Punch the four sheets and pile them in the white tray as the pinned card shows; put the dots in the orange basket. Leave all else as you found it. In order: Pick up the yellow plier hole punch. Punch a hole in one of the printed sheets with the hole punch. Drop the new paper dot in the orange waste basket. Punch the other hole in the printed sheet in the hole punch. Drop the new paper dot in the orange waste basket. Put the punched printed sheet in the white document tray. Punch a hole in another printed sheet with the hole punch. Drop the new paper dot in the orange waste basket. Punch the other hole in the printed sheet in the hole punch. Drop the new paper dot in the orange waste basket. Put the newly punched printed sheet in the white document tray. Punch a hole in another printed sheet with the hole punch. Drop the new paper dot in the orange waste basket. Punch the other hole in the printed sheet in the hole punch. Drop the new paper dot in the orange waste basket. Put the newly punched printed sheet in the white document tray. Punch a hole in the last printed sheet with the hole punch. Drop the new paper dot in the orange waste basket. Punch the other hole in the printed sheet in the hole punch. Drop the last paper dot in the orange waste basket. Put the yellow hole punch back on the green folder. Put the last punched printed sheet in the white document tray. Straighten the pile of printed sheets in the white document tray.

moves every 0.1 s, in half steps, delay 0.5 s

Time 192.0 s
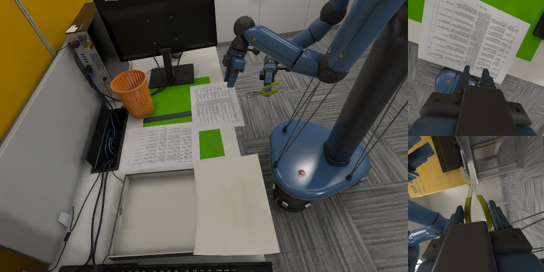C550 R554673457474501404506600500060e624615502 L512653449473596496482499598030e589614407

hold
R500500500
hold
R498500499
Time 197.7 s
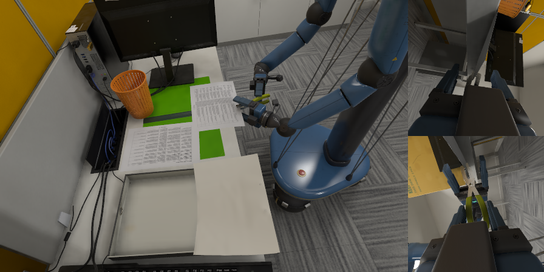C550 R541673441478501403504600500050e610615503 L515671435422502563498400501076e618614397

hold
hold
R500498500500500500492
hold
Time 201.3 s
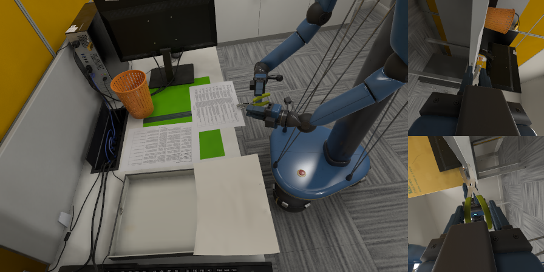C550 R541673441478501403504600500060e610615503 L527670425411506546495400503003e635610395

L501466509457514495500
L501460509451516495500
L500464506455514497500
L498468506459514498500
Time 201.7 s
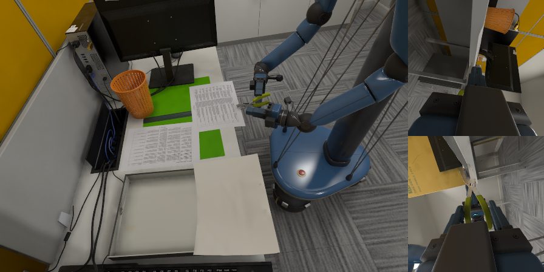C550 R541673441478501403504600500060e610615503 L527670425412506546495400503000e635610395

L496468505459514498500
L494470505461512497500
L492470506461512497500
R506500502 L472470508461514498500
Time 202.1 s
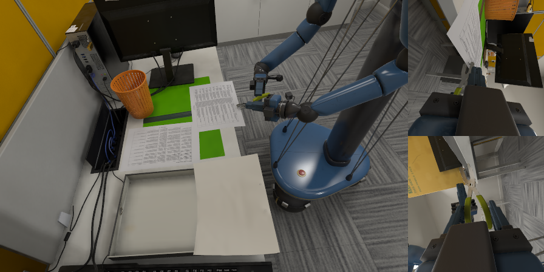C550 R541673441478501403504600500060e610615503 L527663427417523550494406533000e642607396

R511502504 L450472512460514500500
R517502505 L431472514458514502500
R525500506 L414470515455516503500
R534498506 L404468514455516505500
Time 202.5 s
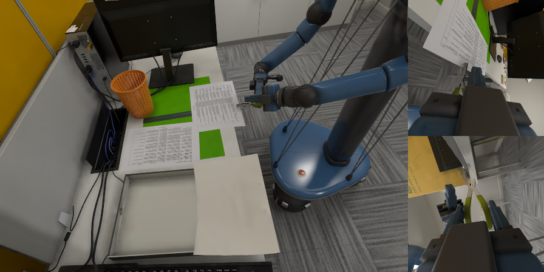C550 R541673441478501403504600500060e610615503 L526656428423541549496420560000e646605394

R539496508 L401466516455516505500
R534496506 L403468516455516503500
R518498503 L403468516455516503500
L402466514459516504500
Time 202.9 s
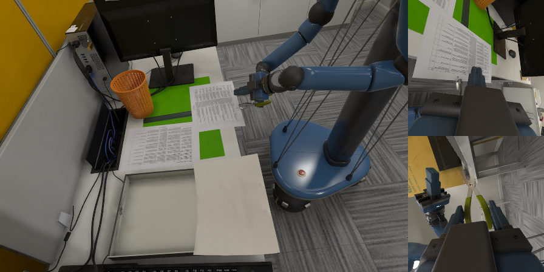C550 R544673441478501403504600500060e612615503 L514649431428555542504443582000e637609391

L400466511467514505500
L400464507475510505500
L399464502484506505500
L400464499492502506500
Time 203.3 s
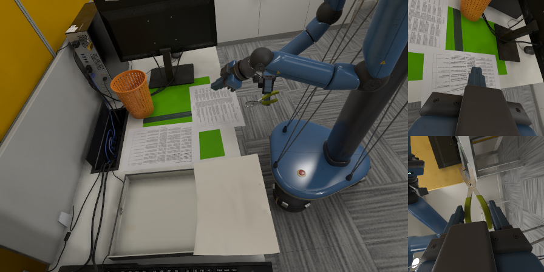C550 R552673443477501403504600501060e621615504 L492642434431565530517474595000e612615395

L399464496498500506500
L399464494501500504500
L397464494503500505500
L403468497502500507500
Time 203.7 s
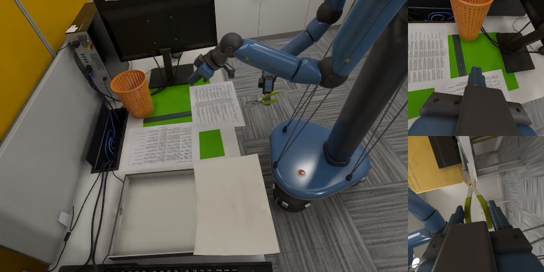C550 R552673443478501403504600500060e621615504 L469635436431569521526497596000e587614402

L409478503
L417488510501500502500
L426496515
L431504519
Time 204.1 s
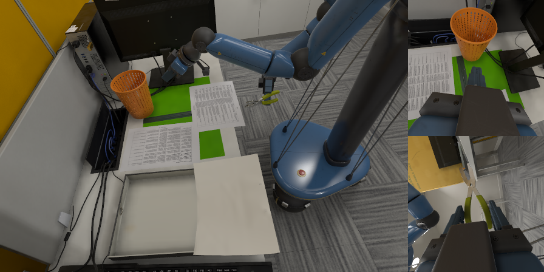C550 R552673443478501403504600500060e621615504 L446627435428567520527500596000e566607406

L435506522
L449504518
L476502509
hold
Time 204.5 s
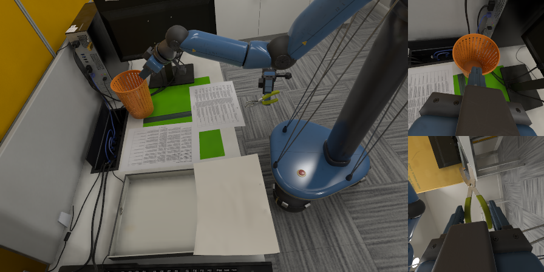C550 R552673443478501403504600500060e621615504 L426623435427565520527501596000e549597408

hold
hold
L500500500
L500500500500500500536
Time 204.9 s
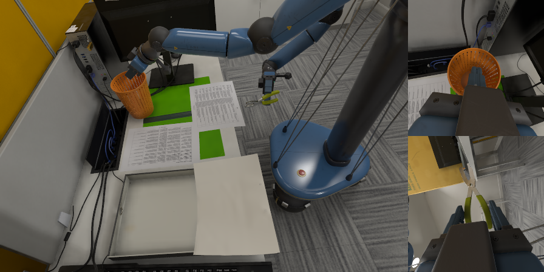C550 R552673443478501403504600500060e621615504 L413623439427565520527501596000e535584411

L500500500
hold
hold
hold
hold
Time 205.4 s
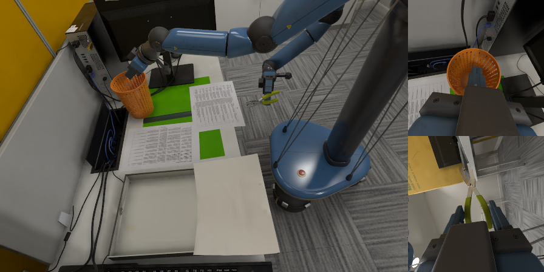C550 R552673443478501403504600500060e621615504 L413624439427565520527500596000e535583411

hold
hold
L504498499
L535498490
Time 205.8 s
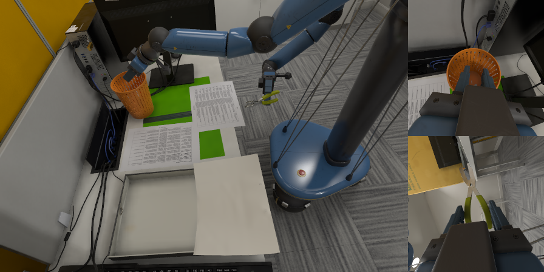C550 R552673443478501403504600500060e621615504 L413624439427565520527500596036e535583411

L569498479
L592500474
L599500472
L601506479499498496500
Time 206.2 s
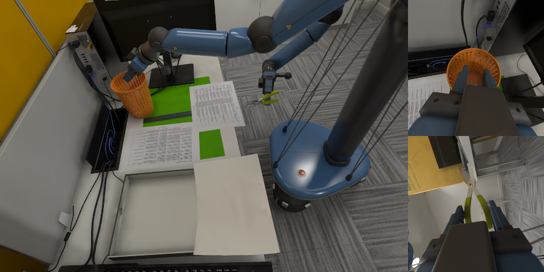C550 R552673443478501403504600500060e621615504 L413624439427565520527500596036e535583411

L602514489499498491500
L601522499498498487500
L600530508496496484500
L601532512495494482500
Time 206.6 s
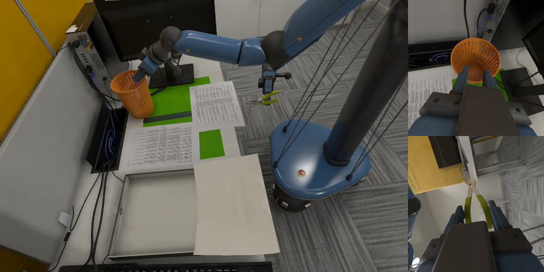C550 R552673443478501403504600500060e621615504 L426623436427565520527500596036e547595408

L603534513496496480500
L603534513496496480500
L602534515496496480500
L602534515496496480500
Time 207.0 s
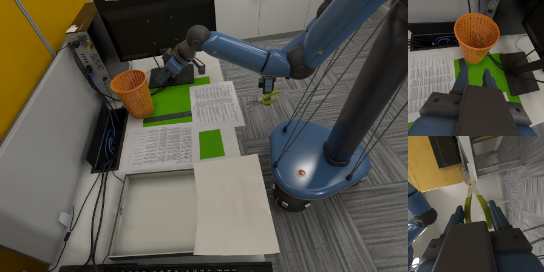C550 R552673443478501403504600500060e621615504 L448626433430569519526500597036e565607405

L602534515494494477500
L603534513494494479500
L603534513496496480500
L602534515496496480500
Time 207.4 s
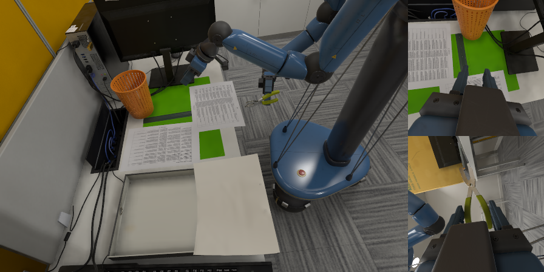C550 R552673443478501403504600500060e621615504 L470633436440578514522499598036e578612405

L602532515496496480500
L603532513496496478500
L600532514496496478500
L570522509496496486500
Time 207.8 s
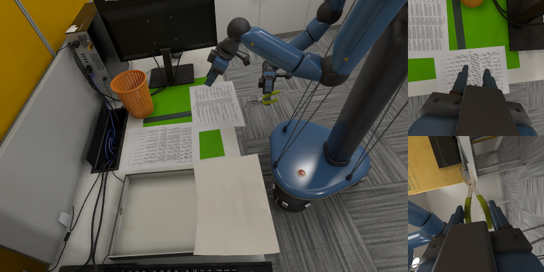C550 R552673443478501403504600500060e621615504 L493640440452587509518500598036e590614403

L529508502
L506502502501500498500
hold
hold
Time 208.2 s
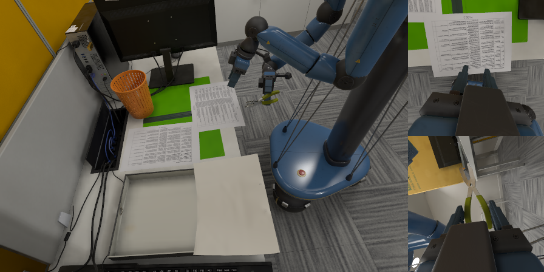C550 R552673443478501403504600500060e621615504 L515647443465594505515500599036e600615399

hold
R495500524
R487502548
R482502557
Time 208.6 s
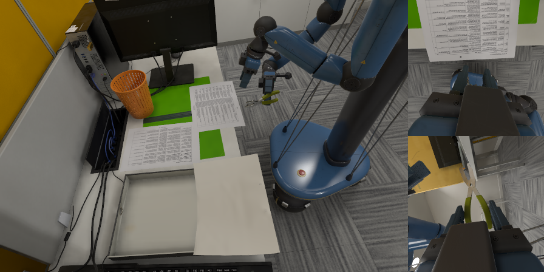C550 R552673443478501403504600500060e621615504 L524650445471596503513501599036e604615397

R482500557
R482500557
R482500551
R480500531
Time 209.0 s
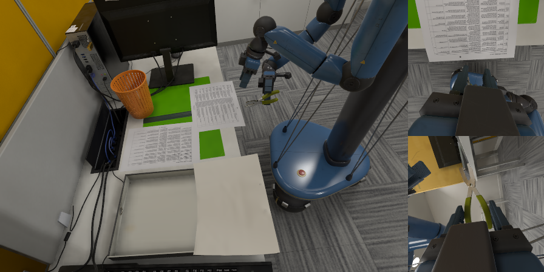C550 R551673445478501403504600500060e621615504 L524650445471596504513500599036e603615397

R474500511
R475500499
R479498494
R483496495
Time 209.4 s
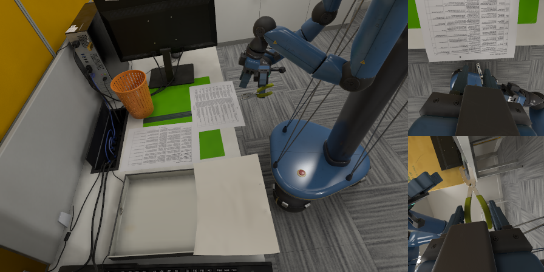C550 R548674458477501403504600500060e615615504 L524650445471596504513500599036e603615397

R487494496
R494496498
R498498499
hold
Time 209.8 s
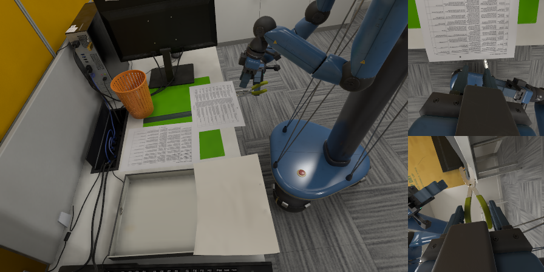C550 R542674462478501403504600500060e609615506 L524650445471596504513500599036e603615397

hold
R500500500500500500492
hold
hold
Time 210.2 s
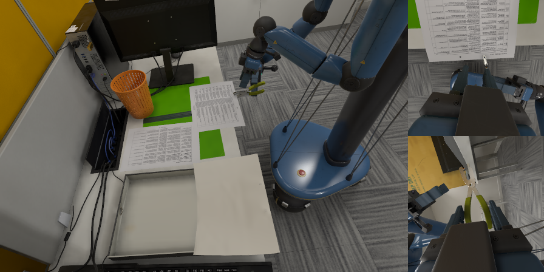C550 R540673461478501403504600500060e607615506 L524650445471596504513500599036e603615397

hold
hold
R500498500500500500496
hold
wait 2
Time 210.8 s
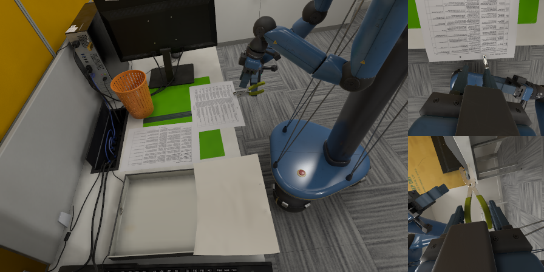C550 R539673461478501403504600500056e607615506 L524650445471596504513500599036e603615397

hold
R502500499 L505506506525500506540
L507512511548502513500
R502500499 L510510507557502518500
L512506508559500518500
L512504510559500518500
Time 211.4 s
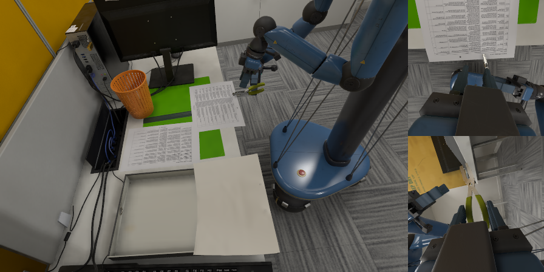C550 R539673461478501403504600501050e607615506 L524650445471596504513500599036e603615397

L510504509557500518500
L506506506556498515500
L507510504555496513500
L504518501555490504500
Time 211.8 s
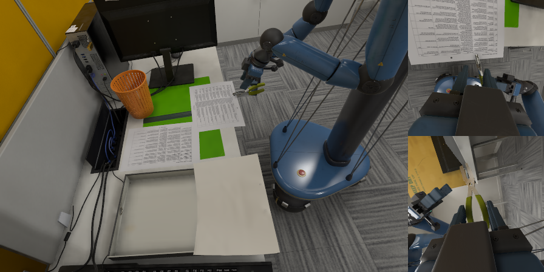C550 R540673460478501403504600500050e607615506 L525652447464588530515473595036e616614390

L498528499556484496500
L494536498555480490500
L493540496555478485500
L494540494553478485500
